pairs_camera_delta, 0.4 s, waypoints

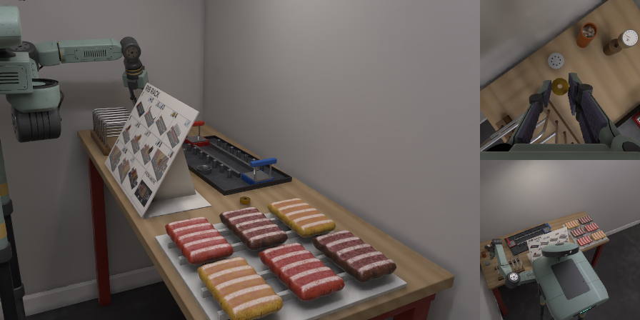R -402 -223 1750, 0 76 65, 99 8 -10, 28. Base. Camera 505, 5 -94 -34

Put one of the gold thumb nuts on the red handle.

position x=+87 y=-19 z=-57 rotation rx=+1.2 ry=-22.8 rz=-8.2 grip=-28 | base forward=+0 left=+0 turn_left=+0.0
